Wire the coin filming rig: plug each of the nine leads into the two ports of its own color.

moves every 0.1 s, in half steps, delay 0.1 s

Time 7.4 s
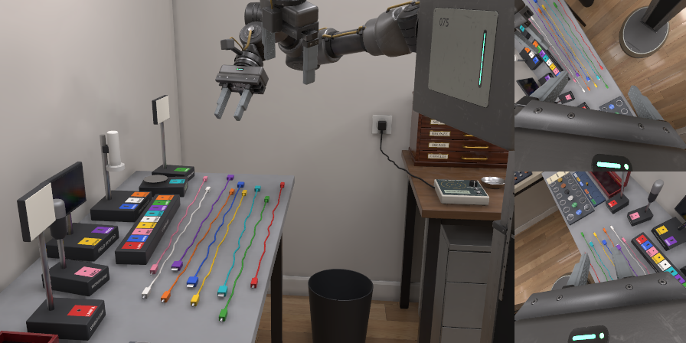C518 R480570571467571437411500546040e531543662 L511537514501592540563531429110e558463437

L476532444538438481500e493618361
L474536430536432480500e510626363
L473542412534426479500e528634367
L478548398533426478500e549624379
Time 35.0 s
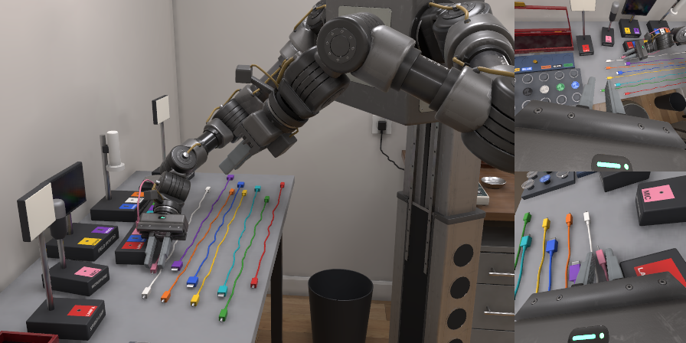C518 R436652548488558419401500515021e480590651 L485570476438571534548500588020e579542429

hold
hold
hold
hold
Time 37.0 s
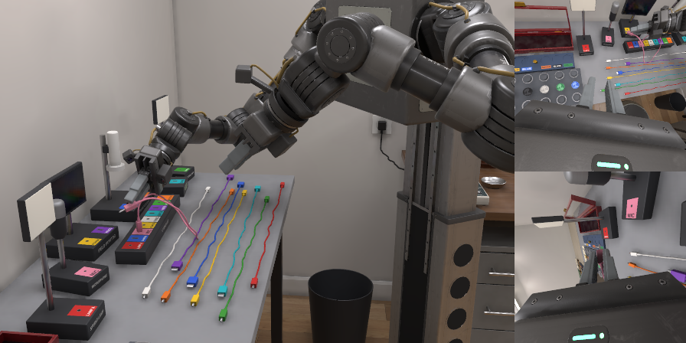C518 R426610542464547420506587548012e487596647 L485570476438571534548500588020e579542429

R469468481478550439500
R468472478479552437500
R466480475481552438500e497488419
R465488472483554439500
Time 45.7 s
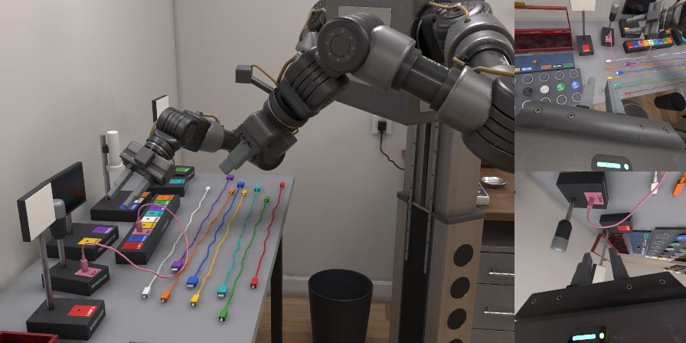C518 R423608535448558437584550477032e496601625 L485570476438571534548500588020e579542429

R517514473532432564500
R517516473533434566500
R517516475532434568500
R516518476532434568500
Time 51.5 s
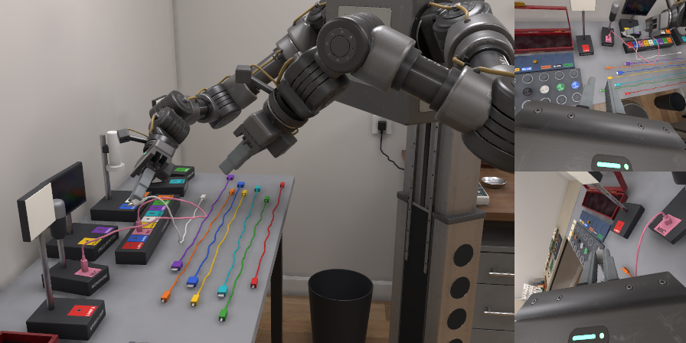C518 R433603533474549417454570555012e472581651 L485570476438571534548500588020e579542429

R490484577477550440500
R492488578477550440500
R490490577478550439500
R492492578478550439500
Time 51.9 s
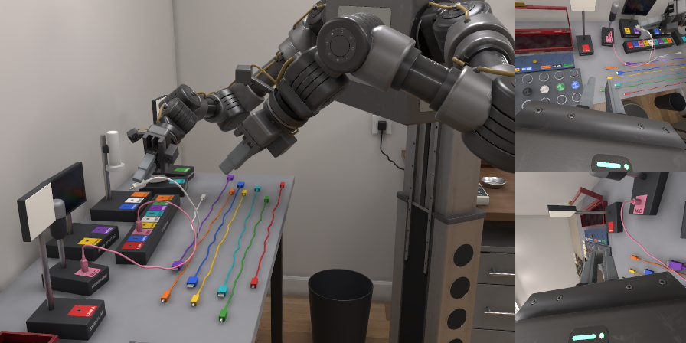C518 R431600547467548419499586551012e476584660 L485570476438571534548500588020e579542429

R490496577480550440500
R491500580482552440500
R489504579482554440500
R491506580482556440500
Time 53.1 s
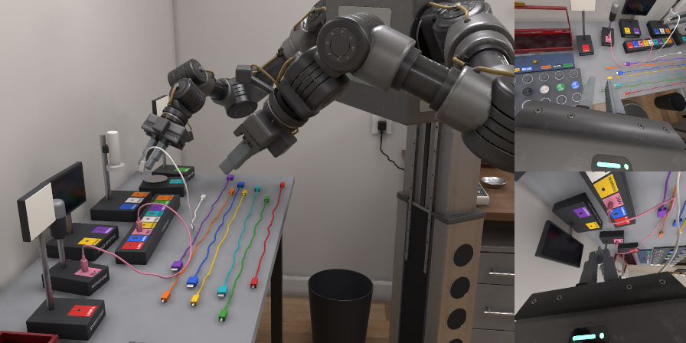C518 R425607597452572450585524453012e483579683 L485570476438571534548500588020e579542429

R496602545490566464500
R499606521494552475500
R500600509496534485500
R502580501
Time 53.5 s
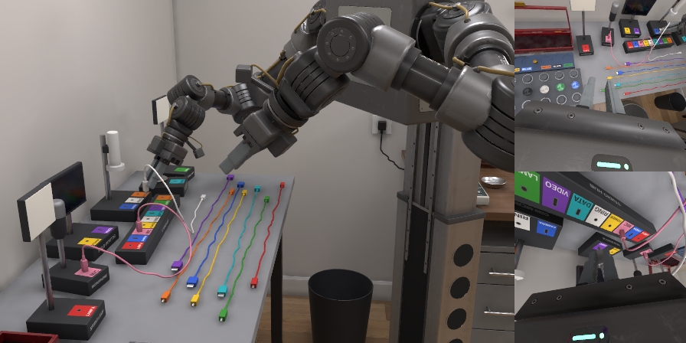C518 R424625606452581466561502420012e488585682 L485570476438571533548500588020e579542429

R502554501
R500526500
hold
R500500500500500500500
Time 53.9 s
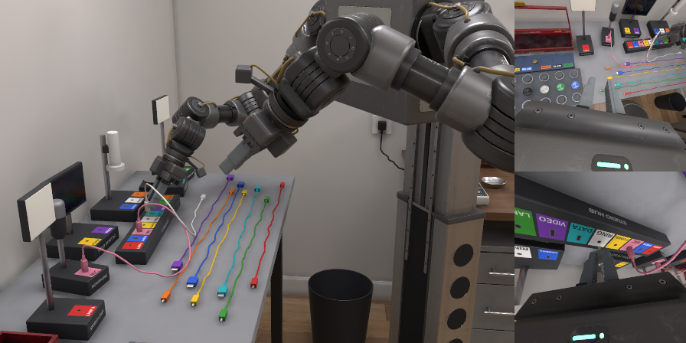C518 R424638606452582468555500416012e493590681 L485570476438571534548500588020e579542429

hold
hold
R501500498
R501506498
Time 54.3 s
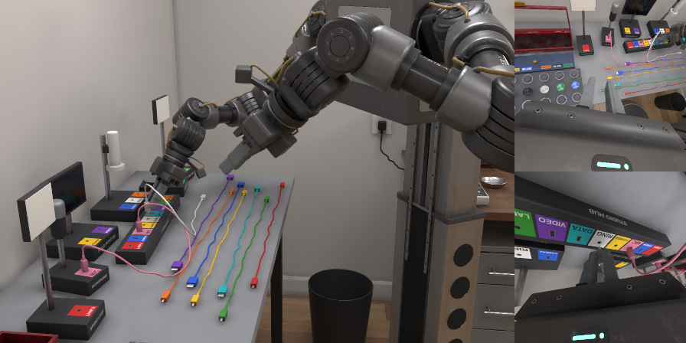C518 R424638606452582468555500416012e493590681 L485570476438571534548500588020e579542429

R499510497502500501500
R501512498
R501512498
R500514500
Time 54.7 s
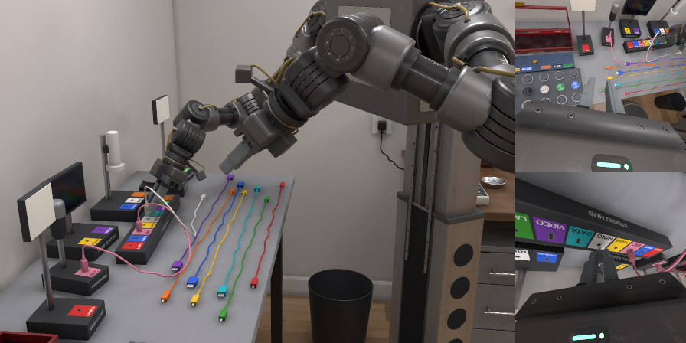C518 R424640606452582469555501416012e494591680 L485570476438571534548500588020e579542429

R500512500
R502514501
R502516501
R502520501
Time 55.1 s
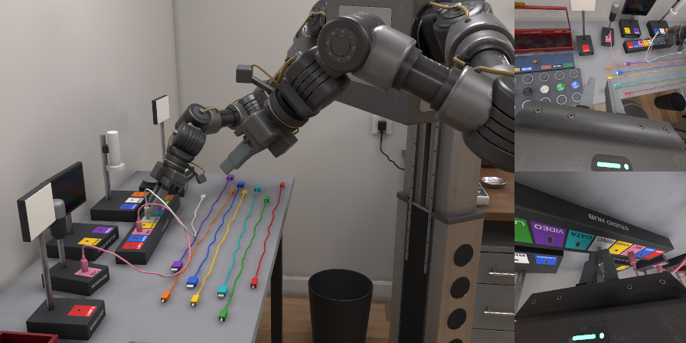C518 R424641606451581469555501416012e495592681 L485570476438571534548500588020e579542429

R502522501
R502526501
R502530501
R502534501
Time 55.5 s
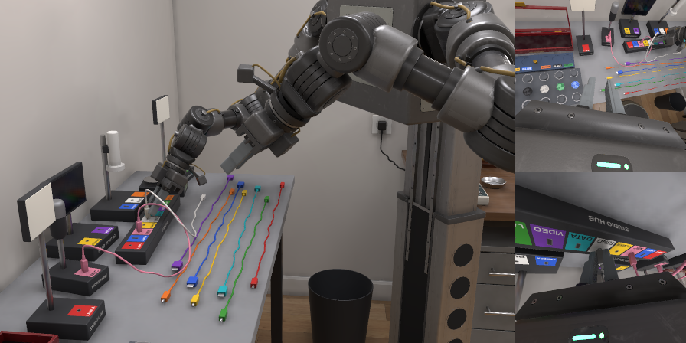C518 R424642606450581468555501416012e496592681 L486570476437570534548500588020e579542429

R502534501
R502534501503500495500
R502540501
R496504500501500498500
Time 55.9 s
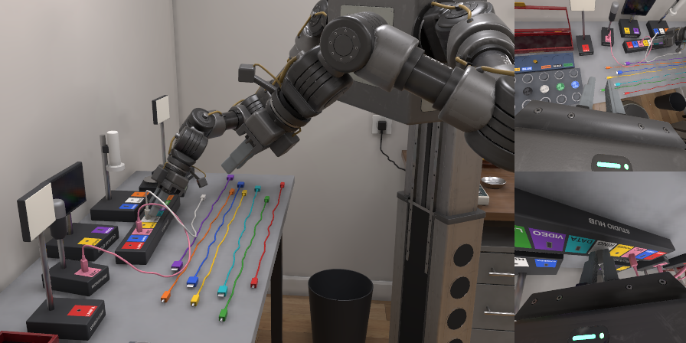C518 R424643606449580467554500416012e497593681 L486569476437570534548500588020e579542429

R497504501503498495500
hold
hold
R498504499502502501500
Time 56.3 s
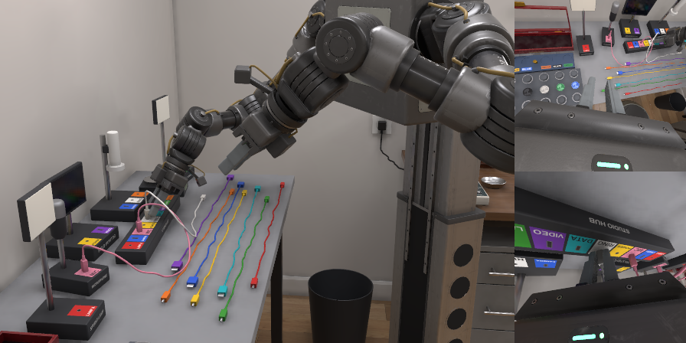C518 R424643606451581467555500417012e496592681 L485570476438571534548500588020e579542429

hold
R500506500501500498510
R502506501502500496508
hold
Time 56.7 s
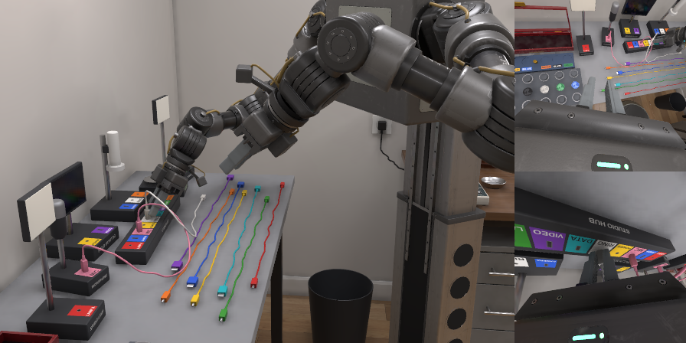C518 R424643606451581468555500416019e496592681 L485570476438571534548500588020e579542429

hold
R502496501
R509484504
R517468510
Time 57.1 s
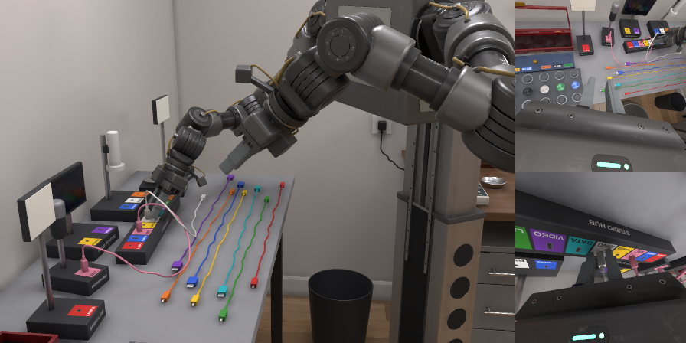C518 R424643606452582469554500416020e495592680 L485570476438571534548500588020e579542429

R532444522
R543422530499500502500
R549408532494500508500
R545402530490500515500
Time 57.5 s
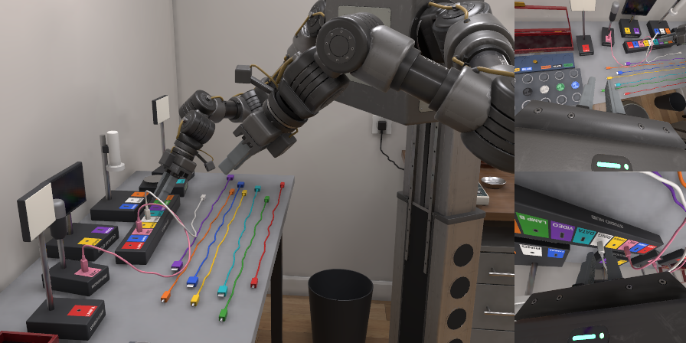C518 R432629611450580468554500416020e496588688 L485570476438571534548500588020e579542429

R539400525487498518500
R530402521486498520500
R522414515488500516500
R515436510492500512500
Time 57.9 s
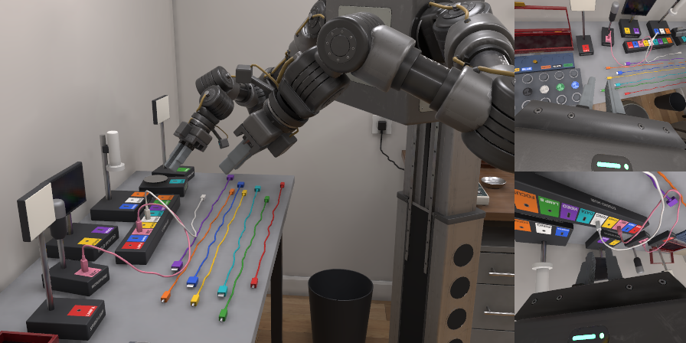C518 R439610616440570461555500416020e499580700 L485570476438571534548500588020e579542429

R507464503
hold
hold
R500500500
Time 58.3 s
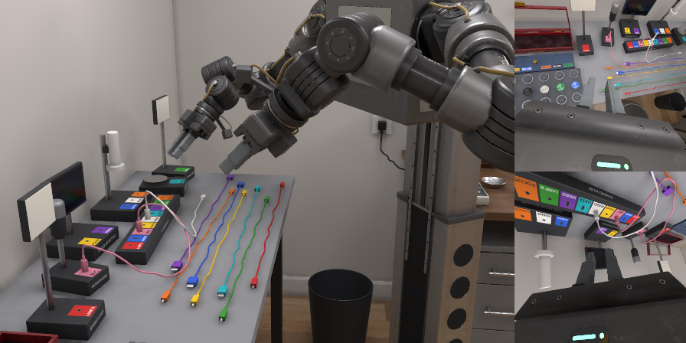C518 R440605616439568460555500416020e498578701 L485570476438571534548500588020e579542429

hold
B500500498
B500500492
B500500483
B500500474
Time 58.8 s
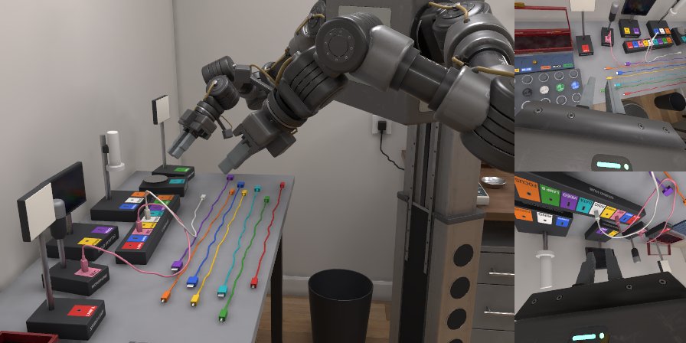C518 R440605617438568461554500416020e499578702 L484570477438571534548500588020e578542429

L498500504 B500500466
R501500503 L498500504 B500500458
R501500503 B500500450
R501500503 L499500502 B500500444
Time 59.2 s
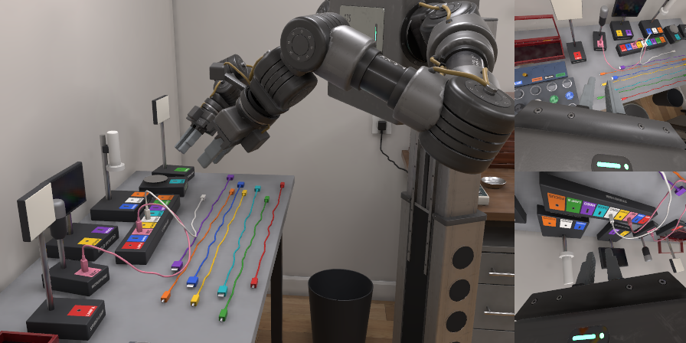C518 R444605634434568468544500410020e515578713 L472570490442571541558500582020e557542432

B500500437
B500500432
R501500503 B500500426
B500500423
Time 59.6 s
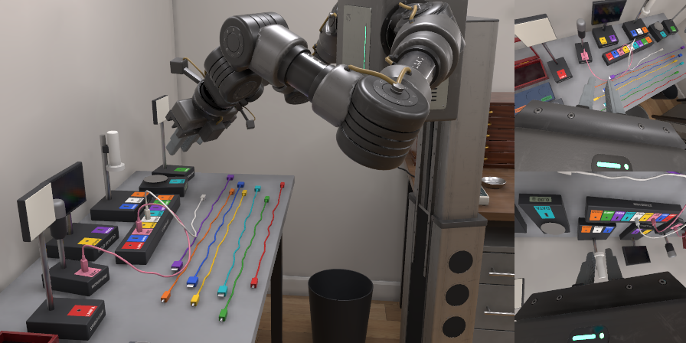C518 R454605657430568479529500404020e534578722 L457570510450571550570500571020e534542438

B500500420
B500500418
B500500416
L501500503 B500500417
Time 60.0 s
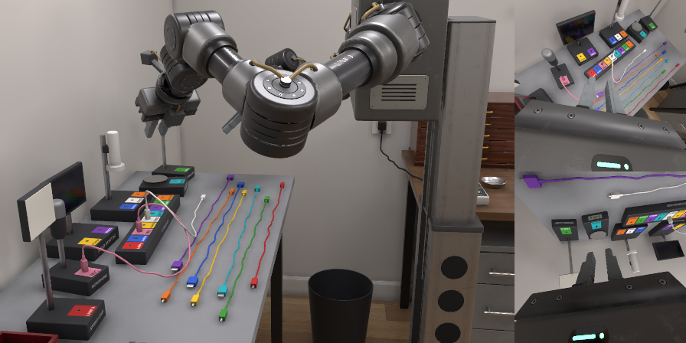C518 R474605686427568496506500400020e567577731 L442570543463571560585500552020e501542455

B500500416
B500500418
L500498500 B500500421
B500500425
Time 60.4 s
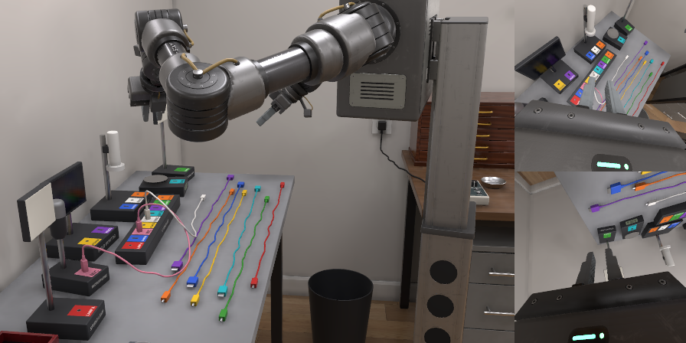C518 R502605711428568514481500402020e603577731 L436570580479571568595500530020e470542480

B500500428
L501500498 B500500434
B500500439
B500500446
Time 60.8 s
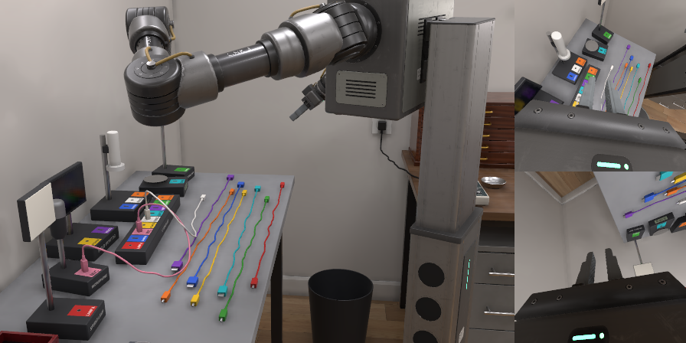C518 R530605726433568529461500408020e633577725 L438570612494571570600500509020e450542507

L501500498 B500500454
R498500499 B500500461
L497500496 B500500468
R496500498 L497500496 B500500478
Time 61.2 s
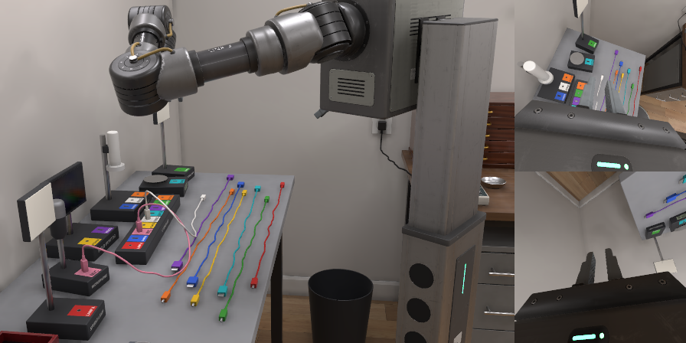C518 R552605733438568539447500415020e655578715 L443570635505571571600500493020e439542531

L499500497 B500500487
L500500496
hold
R498498499
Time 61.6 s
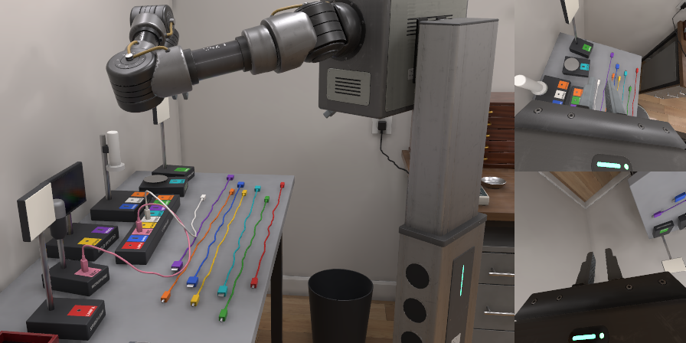C518 R557605735440568541444500417020e658578713 L445570639507571570599500490020e438542534

hold
R500500500
hold
hold
